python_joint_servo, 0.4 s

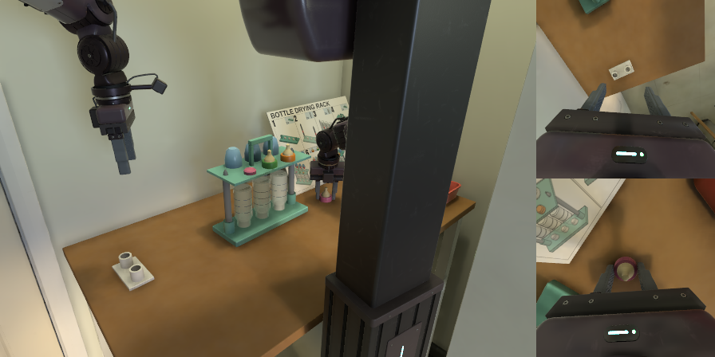R joints -8 9 -2 75 -7 -59 44, 394 -285 17, 12 -8 -99, -57 -82 0, 41. L joints 94 83 -119 129 -69 -14 26, 304 316 296, -1 -2 -100, -95 30 0, 69. Torso joints 944. Base. Camera -421 394 556, 79 -45 -41, -50 -87 -1
right.servo_j([-0.146, 0.153, -0.029, 1.305, -0.117, -1.035, 0.770])
right.gripper.move(0.041)
left.servo_j([1.634, 1.450, -2.070, 2.251, -1.208, -0.245, 0.445])
left.gripper.move(0.069)
torso.move(0.944)
base.move(0.000, 0.000, 0.000)

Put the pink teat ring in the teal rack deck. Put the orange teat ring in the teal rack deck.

right.servo_j([-0.143, 0.153, -0.029, 1.302, -0.116, -1.035, 0.770])
right.gripper.move(0.031)
left.servo_j([1.620, 1.584, -2.052, 2.200, -1.213, -0.249, 0.307])
